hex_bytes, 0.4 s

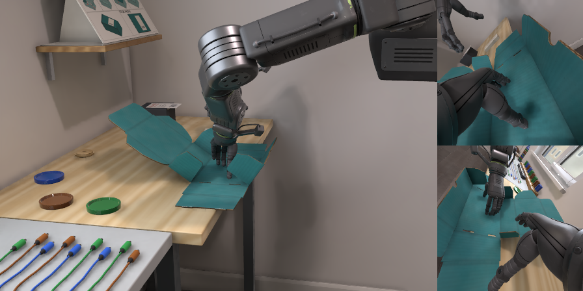R 29 326 1455, 2 100 -2, -66 0 -75, 81, tips 13 -28 91, 18 107 92, 3 108 94, -10 108 90, -25 103 72. L 14 428 1267, -6 100 2, 5 2 -100, 81, tips 12 8 104, 17 -87 105, 4 -89 105, -11 -91 102, -23 -87 86. Base. Camera 1221, -1 28 96, 100 3 0

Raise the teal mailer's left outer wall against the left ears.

8078FA7C879F7B7B6C00B80080080080080080080080080080080080080080080080080080080080080000F800800800800800800800800800800800800800800800800800800
